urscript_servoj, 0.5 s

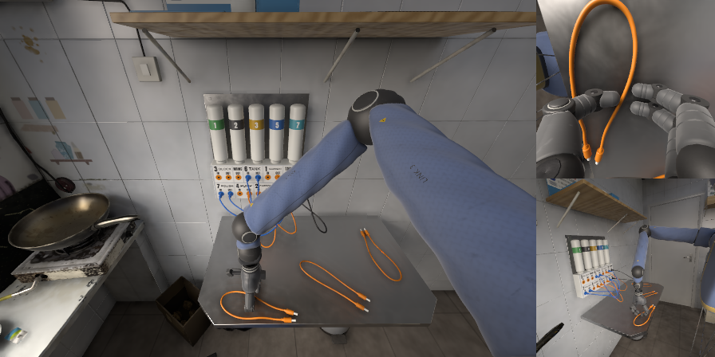R joints 105 -4 -132 112 -45 0 -162, 551 122 2, 0 0 -100, 100 4 0, 16, tips 0 -20 158, 15 18 160, -15 19 160. Torso joints 714. Base. Head 7 31. Camera 146 10 773, 85 11 -51, 13 -99 0
servoj([1.8410, -0.0663, -2.3044, 1.9600, -0.7859, -0.0033, -2.8307])
rq_move(228)
set_thumb([0.000, -0.020, 0.158])
set_index([0.015, 0.018, 0.160])
set_middle([-0.015, 0.019, 0.160])
set_torso([0.714])
set_base([0.000, 0.000, 0.0000])
set_head([0.1303, 0.5368])

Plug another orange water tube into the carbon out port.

servoj([1.8443, -0.0573, -2.3092, 1.9906, -0.8142, -0.0129, -2.7582])
rq_move(224)
set_thumb([0.000, -0.020, 0.159])
set_index([0.015, 0.021, 0.161])
set_middle([-0.015, 0.020, 0.160])
set_base([0.000, 0.000, -0.0002])
set_head([0.1290, 0.5379])
